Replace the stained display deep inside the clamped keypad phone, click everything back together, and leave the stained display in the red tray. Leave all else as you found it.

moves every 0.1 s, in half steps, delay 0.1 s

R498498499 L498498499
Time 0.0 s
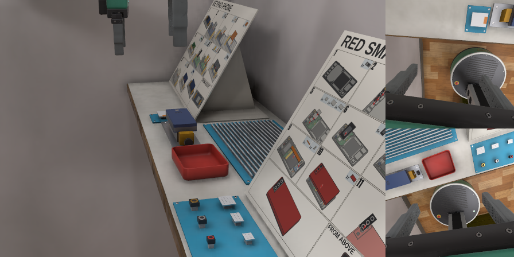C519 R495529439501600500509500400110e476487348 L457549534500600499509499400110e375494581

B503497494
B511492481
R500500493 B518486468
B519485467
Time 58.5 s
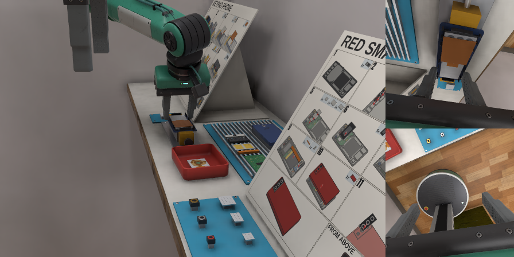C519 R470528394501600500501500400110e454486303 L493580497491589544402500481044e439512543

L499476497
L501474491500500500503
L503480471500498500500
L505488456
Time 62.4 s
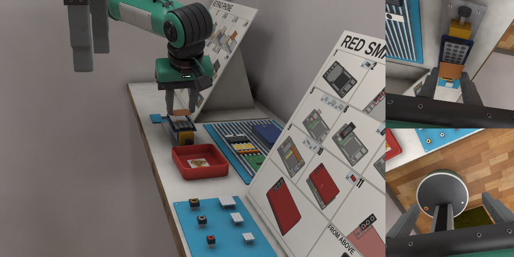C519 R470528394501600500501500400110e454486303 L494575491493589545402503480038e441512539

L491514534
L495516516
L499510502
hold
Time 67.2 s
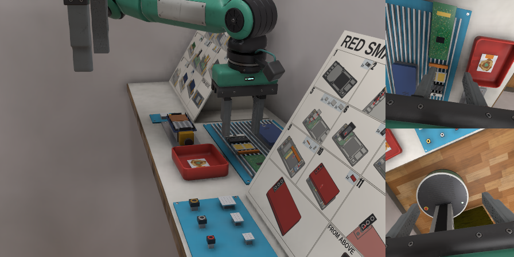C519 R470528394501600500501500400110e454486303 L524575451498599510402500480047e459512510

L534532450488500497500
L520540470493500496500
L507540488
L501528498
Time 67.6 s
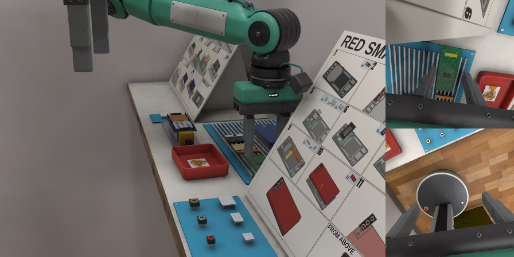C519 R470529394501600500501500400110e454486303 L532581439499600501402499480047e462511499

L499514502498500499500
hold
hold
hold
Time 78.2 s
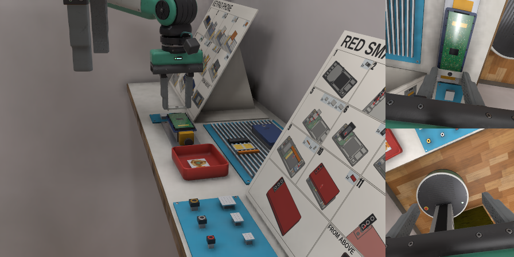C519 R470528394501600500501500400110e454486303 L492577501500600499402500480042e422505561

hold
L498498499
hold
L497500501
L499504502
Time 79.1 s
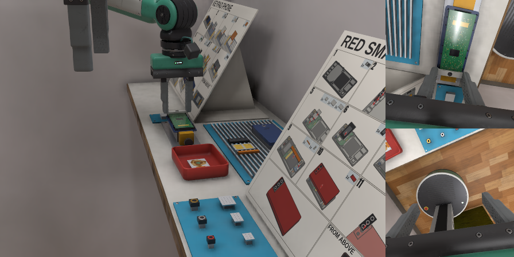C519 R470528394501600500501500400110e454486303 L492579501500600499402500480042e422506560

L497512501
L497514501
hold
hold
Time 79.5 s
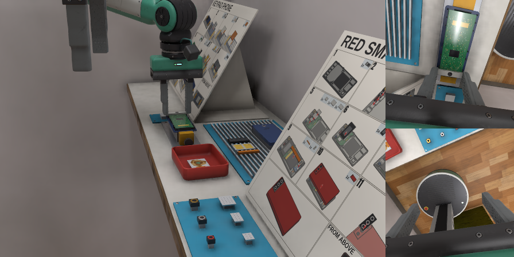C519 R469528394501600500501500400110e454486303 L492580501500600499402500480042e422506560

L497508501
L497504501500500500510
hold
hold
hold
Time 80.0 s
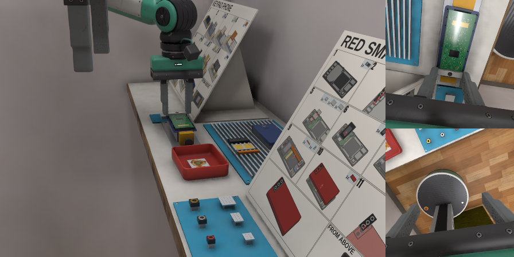C519 R470529394501600500501500400110e454486303 L492580501500600499402500480042e422506560

hold
hold
hold
hold
L498488499
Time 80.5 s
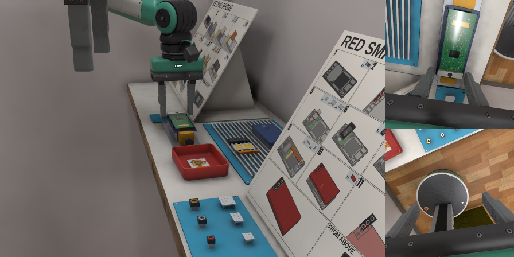C519 R470528394501600500501500400110e454486303 L492580501500600499402500480052e422506560

L501478498
L514472487
L530474473
L552482454
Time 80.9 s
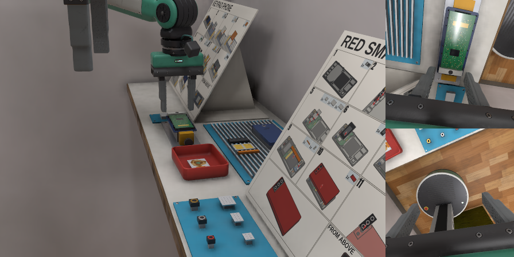C519 R470528394501600500501500400110e454486303 L493577500500600499402500480052e423506560

L572490440
L583494430
L585498429
L582504432
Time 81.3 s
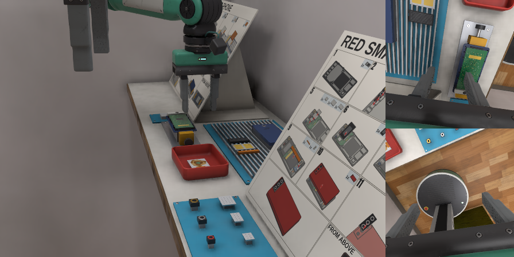C519 R470528394501600500501500400110e454486303 L507575489500600499402500480052e435510548

L576512438501502498500
L555528453
L536538470
L517538487
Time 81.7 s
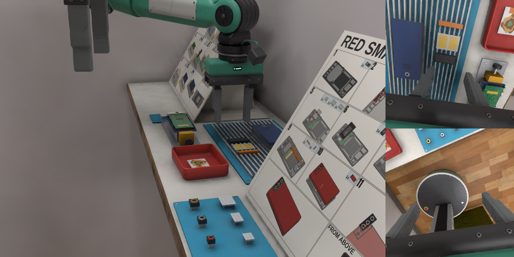C519 R470528394501600500501500400110e454486303 L522578476500600500402500481052e448511532

L505528496
L497516501
hold
hold
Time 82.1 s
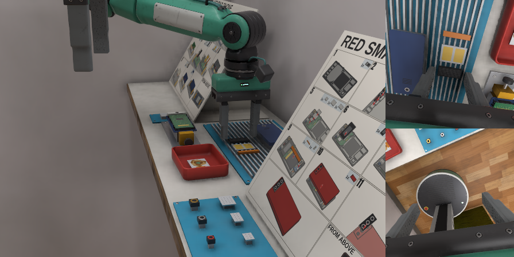C519 R470528394501600500501500400110e454486303 L525584474500600500402500481052e450513528

L497502501
L499506502
L499508502
L497506501
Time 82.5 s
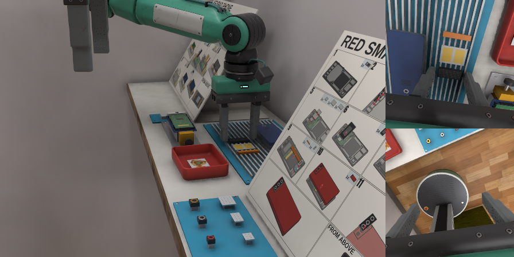C519 R470528394501600500501500400110e454486303 L525585474500600500402500481052e450513528

L497504501
hold
hold
L498498499500500500480
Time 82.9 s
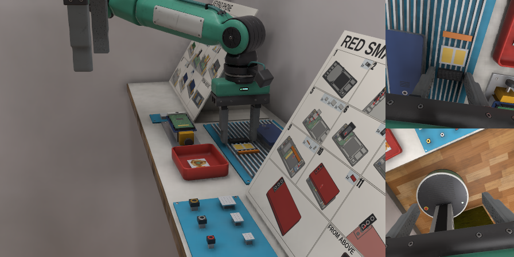C519 R470528394501600500501500400110e454486303 L525586474500600500402500481052e450513527

hold
hold
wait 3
L499490502
L497480501
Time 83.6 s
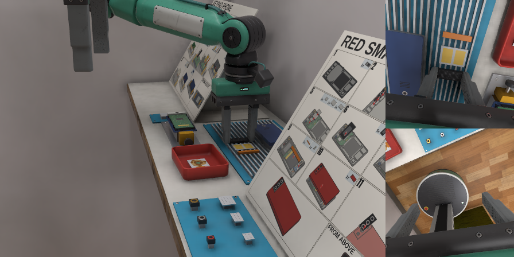C519 R470528394501600500501500400110e454486303 L525586474500600500402500481042e450513527

L494466503
L487456506
L474452517
L454456531
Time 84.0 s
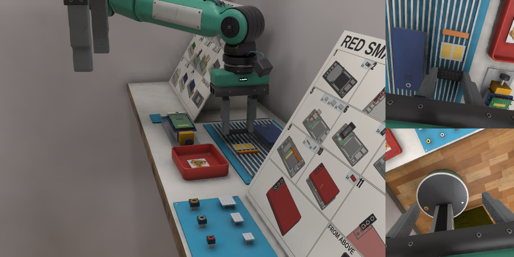C519 R470528394501600500501500400110e454486303 L524580475500600500402500481042e449512530

L432470546
L414482556
L404494562
L406500561
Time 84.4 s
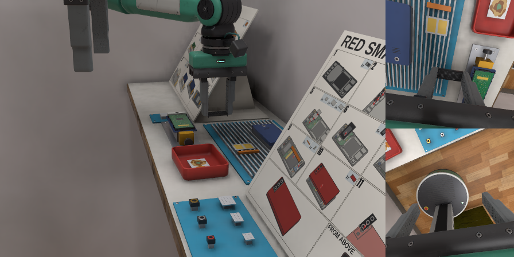C519 R470528394501600500501500400110e454486303 L511574483501600500402501481042e439511543

L421506551
L440508539
L462514522
L483516509
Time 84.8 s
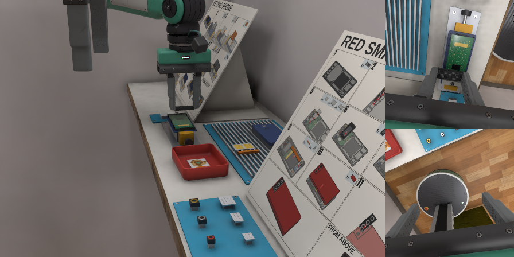C519 R469528394501600500501500400110e454486303 L495575494500600500402500481042e426508556

L495512501
hold
hold
hold
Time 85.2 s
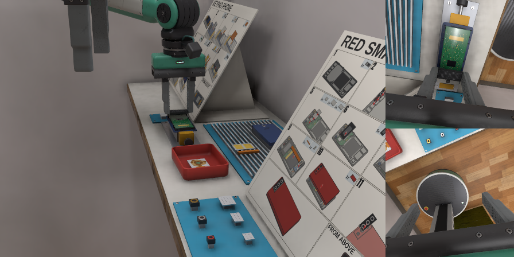C519 R470528394501600500501500400110e454486303 L493577495500600500402500481042e424508557

L499500502
L501504503
L502508501502498501500
L501510498
L500510500
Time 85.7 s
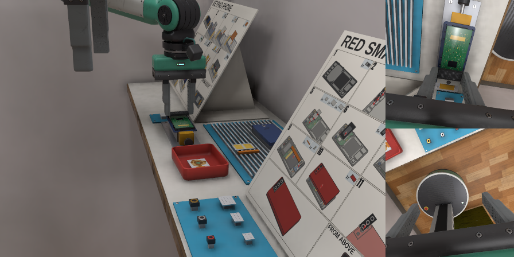C519 R470528394501600500501500400110e454486303 L493579496500600500402500480042e424508557

L502510501
L500514500
L500516500
L502516501
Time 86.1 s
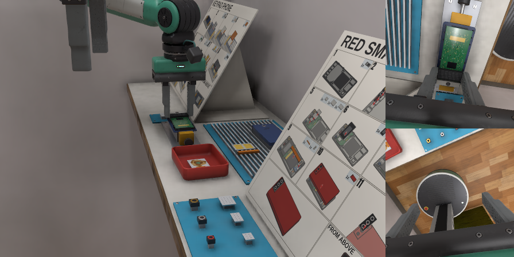C519 R469528394501600500501500400110e454486303 L493580496499600501402499480042e424508556

hold
L502510501
L502506501499500497511
hold
hold
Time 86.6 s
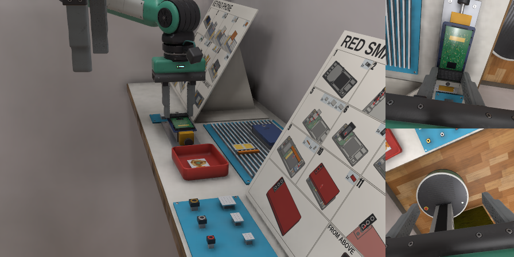C519 R469529394501600500501500400110e454486303 L493580496499600500402499480042e424508556

hold
hold
hold
hold
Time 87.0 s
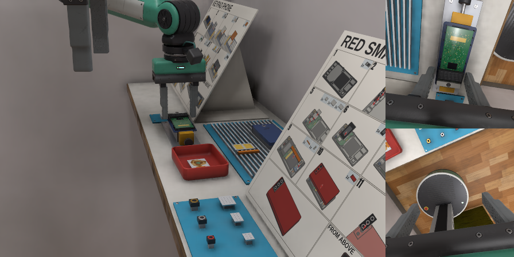C519 R470529394501600500501500400110e454486303 L493581496500600500402500480053e424509556

hold
hold
hold
L500488500
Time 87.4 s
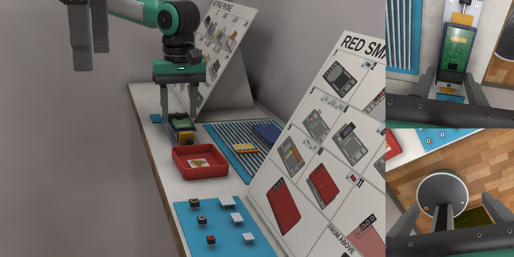C519 R470528394501600500501500400110e454486303 L493581496500600500402500480053e424509556

L501478498
L508474491
L517478482
L537482464
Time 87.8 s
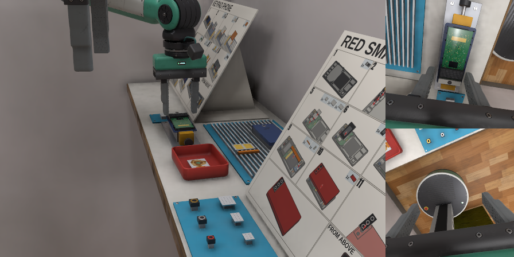C519 R470528394501600500501500400110e454486303 L494577495500600500402500480053e425508556

L555486449
L567492437
L572496433
L573498431
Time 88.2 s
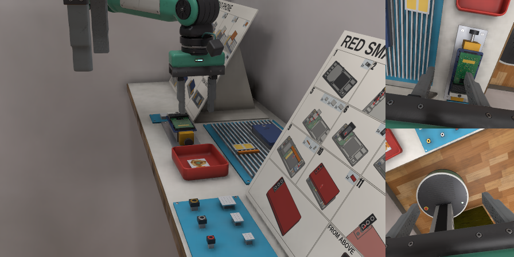C519 R470528394501600500501500400110e454486303 L505575486500600500402500480053e435511547

L572500433
L566510439
L558520448498500499500
L540534463
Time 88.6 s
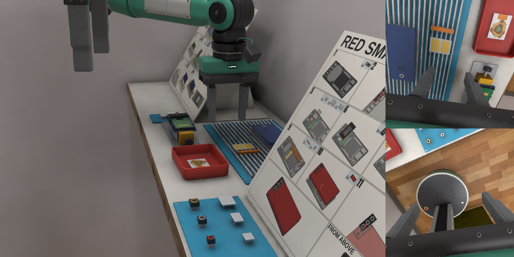C519 R470528394501600500501500400110e454486303 L520576472500600500402500480053e448512531

L522540478
L508538491
L503526499
L497512501
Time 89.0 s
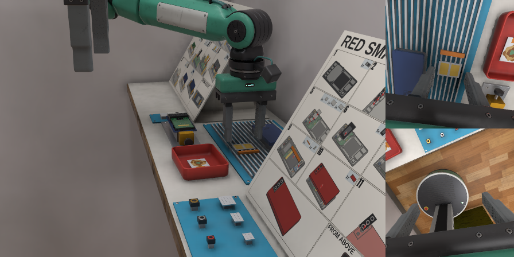C519 R470528394501600500501500400110e454486303 L526583466500600500402500481053e453513522

hold
hold
hold
L499502502
L499506502
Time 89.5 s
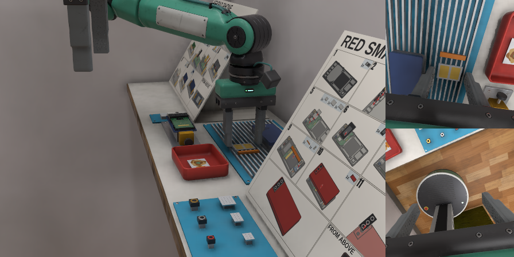C519 R470528394501600500501500400110e454486303 L526585466500600500402500481053e452514522

L498506499
L498506499
hold
hold
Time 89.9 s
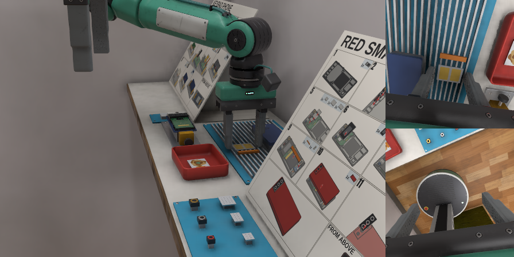C519 R470528394501600500501500400110e454486303 L526587466500600500402500481053e452514521

L497500501500500500479
hold
hold
hold
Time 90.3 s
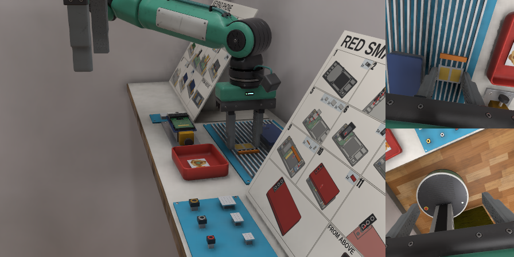C519 R470528394501600500501500400110e454486303 L526587466500600500402500481042e452514521

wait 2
L497492501
L497482501
L496470502
L493460505
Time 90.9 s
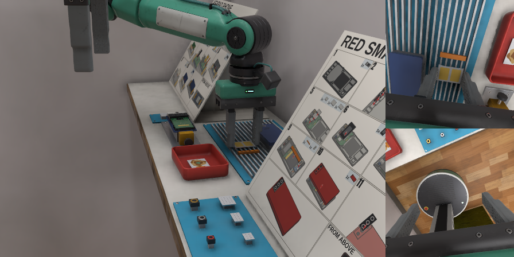C519 R470529394501600500501500400110e454486303 L526585466500600500402500481042e452514521

L479454513
L461452523
L435464541
L416478553
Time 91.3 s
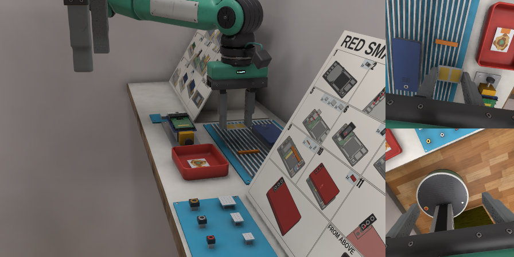C519 R470529394501600500501500400110e454486303 L521576470501600500402501480042e450513528

L403492559
L403498559
L415506550
L435510541
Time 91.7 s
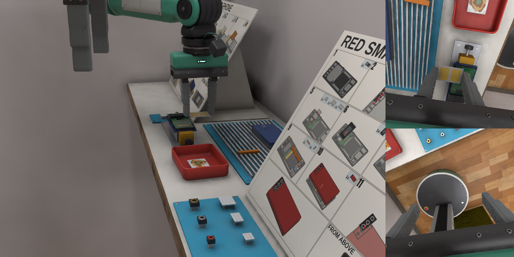C519 R469528394501600500501500400110e454486303 L502574482501600500402501480042e436512544

L461514523
L482516510
L495512501
L498504499
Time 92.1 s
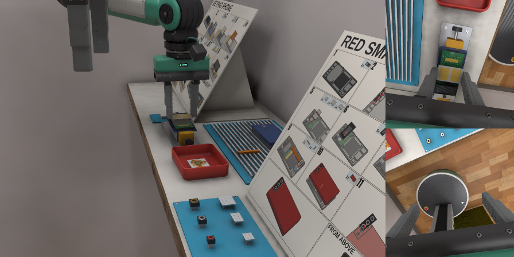C519 R470528394501600500501500400110e454486303 L495577486500600499402500480042e428511551

hold
hold
L498502499
L498506499
L498510499
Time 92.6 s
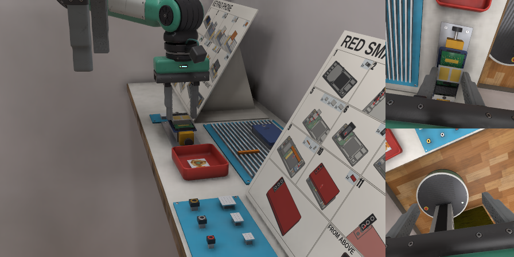C519 R470528394501600500501500400110e454486303 L495578486500600499402500480042e428512550

L500510500
L499510502
L497510501
hold
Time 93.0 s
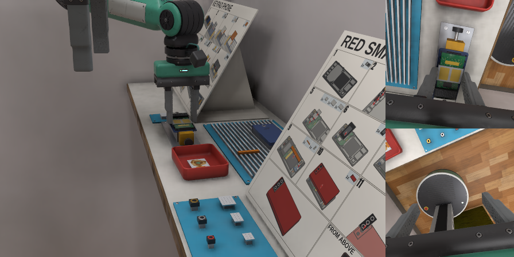C519 R470528394501600500501500400110e454486303 L495580486500600499402500480042e428512550

hold
L498506499
L498504499500500500511
hold
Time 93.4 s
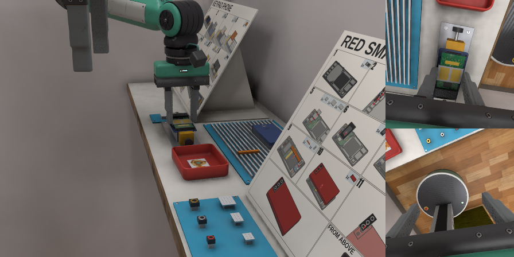C519 R469529394501600500501500400110e454486303 L495580486500600500402500480044e428512550

L497500501
L497496501
hold
hold
